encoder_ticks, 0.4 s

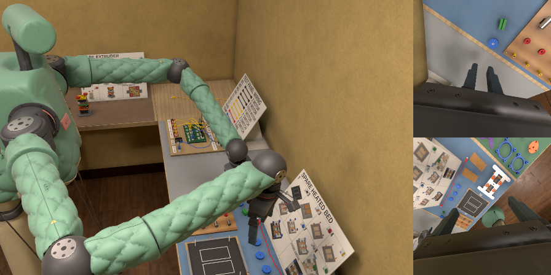R joints 98 75 -90 98 -87 97 -116, 729 -596 434, 0 0 -100, -65 -76 0, 110. L joints 85 13 -105 85 71 -85 2, 826 -67 150, 18 27 -95, -94 -25 -25, 22. Torso joints 814. Base. Camera 423 -1307 1246, 17 81 -56, 98 -19 2
3161,2898,1025,3164,1056,3150,725,110,3012,2194,849,3010,2857,1082,2076,22,814,0,0,2048

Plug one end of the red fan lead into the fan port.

3163,2897,1025,3165,1056,3152,727,110,2981,2022,807,2811,2824,1088,1958,22,813,0,0,2048
